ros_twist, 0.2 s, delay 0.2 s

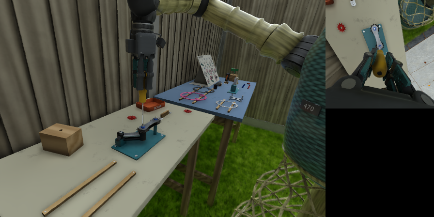R 666 -116 240, -1 0 -100, -42 91 0, 24. Camera 609 415 369, -2 -93 -38, -100 0 6

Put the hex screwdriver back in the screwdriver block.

twist: {linear: {x: 0.000, y: -0.001, z: 0.006}, angular: {x: 0.00, y: -0.01, z: -1.70}}
gripper: {position: 0.015}
